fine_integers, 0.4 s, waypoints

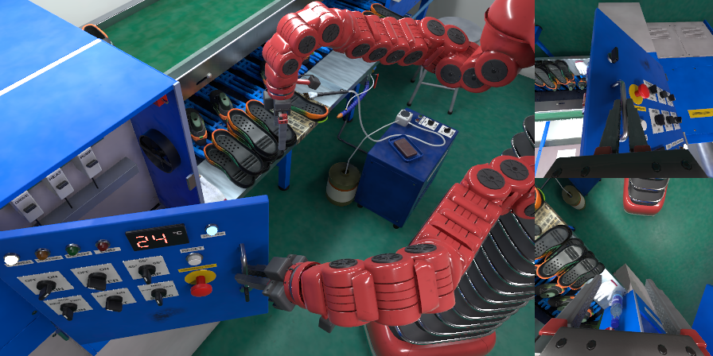R 655 -169 1169, 0 0 -100, 0 100 0, 80. L 780 261 1250, 58 -49 -65, 65 76 0, 10. Camera 781 583 1924, -8 -62 -78, -99 12 0
65488,-16902,116911,0,-31406,-8,8000,78049,26098,125040,7930,21619,-3623,981

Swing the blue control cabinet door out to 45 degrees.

65547,-16943,116889,2,-31406,-6,8000,78011,27913,124999,7887,21728,-3628,11
